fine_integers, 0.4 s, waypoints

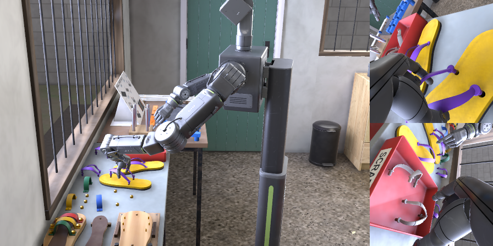R 492 -193 136, 56 -6 -83, 11 99 0, 55, tips 13 -7 104, 13 84 105, 5 37 62, -8 34 55, -18 33 50. L 519 209 46, 15 -5 -99, 19 98 -2, 30, tips 13 -10 103, 13 -67 104, 5 -39 53, -9 -36 47, -19 -35 43. Base. Camera -185 1799 894, 25 -91 -34, -96 -26 1
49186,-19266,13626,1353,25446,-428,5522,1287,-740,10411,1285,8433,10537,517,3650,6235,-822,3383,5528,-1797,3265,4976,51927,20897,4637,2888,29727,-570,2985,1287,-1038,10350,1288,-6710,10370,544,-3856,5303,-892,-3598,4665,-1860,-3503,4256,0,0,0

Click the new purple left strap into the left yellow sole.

49173,-19326,13620,1284,25385,-452,5516,1293,-746,10409,1283,8581,10532,540,3624,6276,-829,3390,5459,-1754,3253,4898,51917,20914,3693,3004,29688,-612,1537,1586,-4841,9248,1750,-2758,8995,539,-3808,5306,-862,-3574,4683,-1781,-3434,4395,4,13,-5
